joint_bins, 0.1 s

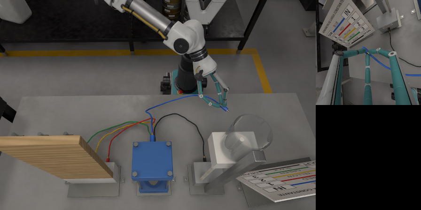R joints 125 37 -124 111 -89 31 29, 574 31 1057, 46 49 -74, -52 -54 -67, 9, tips 0 -17 200, 8 2 198, -8 2 198. Torso joints 353. Base. Camera 980 -196 1738, -50 -2 -87, -4 100 0

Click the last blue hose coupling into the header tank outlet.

133 124 129 124 128 136 141 14 128 128 128 128 128 128 128 128 128 128 128 128 128
